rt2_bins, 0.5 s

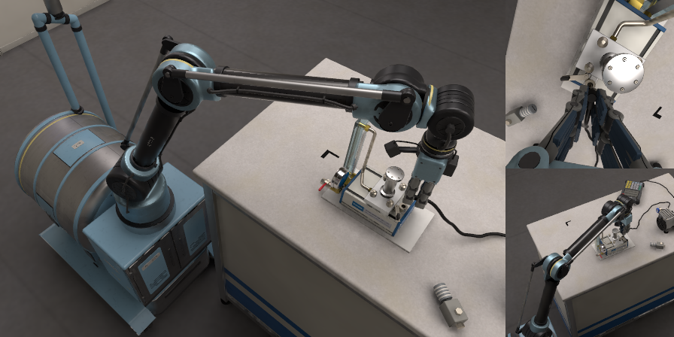R 990 274 127, 6 1 -100, -24 97 0, 13. Camera 1052 -384 899, -40 48 -78, 77 64 0

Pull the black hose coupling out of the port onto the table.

0 150 196 135 141 79 103 255
